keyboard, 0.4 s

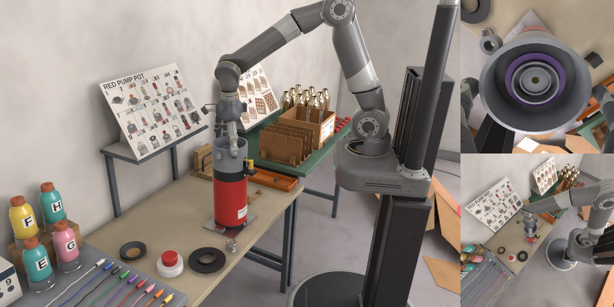R -8 571 1312, 0 100 3, -19 -3 98, 146, tips 0 -86 176, 30 119 162, 0 84 178, -30 115 165. Base. Camera 930, 0 42 91, 100 1 0

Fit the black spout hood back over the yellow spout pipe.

> d1 r37 w2 x22 thumb 0 11 0 index 0 1 -1 middle 0 -13 0 ring 0 7 -6
